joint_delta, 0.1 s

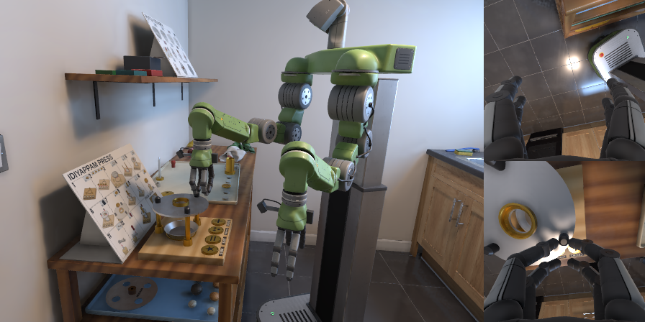R joints -30 15 72 23 124 143 -89, 526 60 1008, 0 0 -100, -46 -89 0, 14, tips 19 -16 145, 18 14 145, -18 12 144, -18 -14 144. L joints 38 -35 85 66 66 -155 81, 357 411 949, 0 0 -100, -61 -79 0, 126, tips 18 74 147, 18 -74 146, -18 -74 147, -18 74 147. Torso joints 735. Base. Camera 672 1018 1378, -27 -93 -26, -96 27 4

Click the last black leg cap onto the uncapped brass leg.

R500499500501500499500508t500497501i500505502m500507502r500495502 L499501500499500500500499t500500500i500499500m500500500r500500500 B500500500
